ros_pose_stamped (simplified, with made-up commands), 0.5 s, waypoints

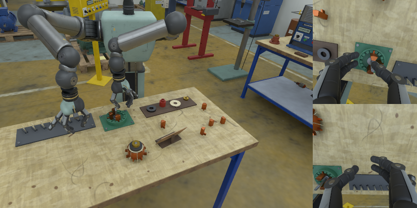R 583 -271 157, 0 -1 -100, 37 -93 1, 30, tips 0 -24 145, 23 22 146, 0 23 146, -23 102 130. L 403 -67 132, 2 7 -100, 35 -93 -6, 31, tips 0 25 145, 23 -22 147, 0 -24 146, -23 -96 134. Base. Camera 1311 -75 771, -80 17 -57, 17 98 5
right_pose: {position: {x: 0.5830, y: -0.2713, z: 0.1569}, orientation: {x: 0.982, y: 0.190, z: 0.000, w: 0.004}}
right_gripper: {position: 0.0297}
right_thumb: {thumb_x: 0.0000, thumb_y: -0.0244, thumb_z: 0.1447}
right_index: {index_x: 0.0230, index_y: 0.0225, index_z: 0.1463}
right_middle: {middle_x: 0.0000, middle_y: 0.0230, middle_z: 0.1464}
right_ring: {ring_x: -0.0230, ring_y: 0.1022, ring_z: 0.1296}
left_pose: {position: {x: 0.4029, y: -0.0672, z: 0.1318}, orientation: {x: -0.983, y: -0.179, z: -0.017, w: 0.031}}
left_gripper: {position: 0.0311}
left_thumb: {thumb_x: 0.0000, thumb_y: 0.0248, thumb_z: 0.1448}
left_index: {index_x: 0.0230, index_y: -0.0225, index_z: 0.1467}
left_middle: {middle_x: 0.0000, middle_y: -0.0240, middle_z: 0.1464}
left_ring: {ring_x: -0.0230, ring_y: -0.0958, ring_z: 0.1344}
base: {forward: 0.0000, left: 0.0000, turn_left: 0.000}

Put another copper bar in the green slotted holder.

right_pose: {position: {x: 0.5842, y: -0.2709, z: 0.1572}, orientation: {x: 0.982, y: 0.190, z: 0.000, w: 0.005}}
right_gripper: {position: 0.0293}
right_thumb: {thumb_x: 0.0000, thumb_y: -0.0246, thumb_z: 0.1446}
right_index: {index_x: 0.0230, index_y: 0.0224, index_z: 0.1463}
right_middle: {middle_x: 0.0000, middle_y: 0.0233, middle_z: 0.1462}
right_ring: {ring_x: -0.0230, ring_y: 0.1024, ring_z: 0.1294}
left_pose: {position: {x: 0.4299, y: 0.0812, z: 0.1355}, orientation: {x: -0.882, y: -0.471, z: -0.020, w: 0.017}}
left_gripper: {position: 0.0293}
left_thumb: {thumb_x: 0.0000, thumb_y: 0.0241, thumb_z: 0.1449}
left_index: {index_x: 0.0230, index_y: -0.0233, index_z: 0.1468}
left_middle: {middle_x: 0.0000, middle_y: -0.0222, middle_z: 0.1464}
left_ring: {ring_x: -0.0230, ring_y: -0.1010, ring_z: 0.1303}
base: {forward: 0.0003, left: -0.0001, turn_left: -0.001}
